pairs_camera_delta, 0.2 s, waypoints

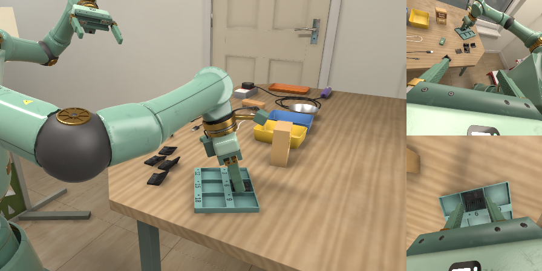R 75 95 682, 30 87 38, 2 39 -92, 51. L -308 -297 934, 46 75 -47, -76 6 -64, 110. Camera 383, 1 -92 -39

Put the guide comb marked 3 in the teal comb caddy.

R: position x=-2 y=-21 z=-5 | L: position x=+0 y=+0 z=+0
